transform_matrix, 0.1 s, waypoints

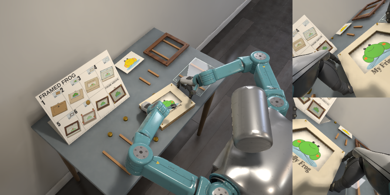R 543 -236 36, 1 7 -100, 98 -20 0, 54, tips 12 0 125, 14 94 125, 6 44 72. L 592 9 40, -2 -7 -100, -98 19 1, 54, tips 13 0 124, 14 -95 125, 6 -43 72. Base. Camera 107 610 1234, 38 -46 -80, -77 -63 -1
right matrix: 0.201 0.979 0.013 0.543 0.977 -0.201 0.074 -0.236 0.075 -0.002 -0.997 0.036; gripper: 0.054; thumb: 0.012 0.000 0.125; index: 0.014 0.094 0.125; middle: 0.006 0.044 0.072
left matrix: -0.187 -0.982 -0.019 0.592 -0.980 0.188 -0.071 0.009 0.073 0.006 -0.997 0.040; gripper: 0.054; thumb: 0.013 0.000 0.124; index: 0.014 -0.095 0.125; middle: 0.006 -0.043 0.072
base: 0.000 0.000 0.000

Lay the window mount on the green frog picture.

right matrix: 0.194 0.981 0.013 0.543 0.977 -0.195 0.083 -0.235 0.084 -0.003 -0.996 0.036; gripper: 0.053; thumb: 0.015 0.000 0.124; index: 0.015 0.093 0.126; middle: 0.006 0.044 0.073
left matrix: -0.182 -0.983 -0.009 0.591 -0.980 0.182 -0.077 0.006 0.077 -0.005 -0.997 0.040; thumb: 0.016 0.000 0.125; index: 0.016 -0.094 0.126
